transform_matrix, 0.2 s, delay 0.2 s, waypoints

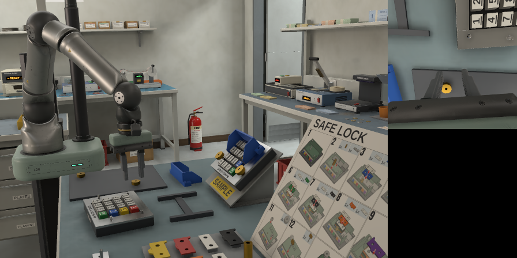R 526 267 60, 2 0 -100, 13 -99 0, 35. Base. Camera 1634 120 428, -94 28 -21, 29 96 -3
matrix: 0.991 0.132 0.025 0.526 0.132 -0.991 0.005 0.267 0.025 -0.001 -1.000 0.060; gripper: 0.035
base: 0.000 0.000 0.000

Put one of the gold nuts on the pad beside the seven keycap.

matrix: 0.862 0.507 0.004 0.473 0.507 -0.862 0.000 0.281 0.003 0.002 -1.000 0.042
